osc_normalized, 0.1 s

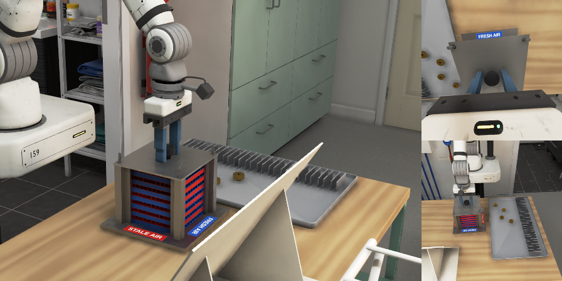R 519 -23 157, 0 0 -100, 3 -100 0, 42. Base. Camera 1181 -1059 643, -45 82 -35, 87 49 3

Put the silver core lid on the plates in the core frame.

[0.001, 0.009, 0.044, 0.000, 0.000, 0.000, 0.24, 0.000, 0.000, 0.000]
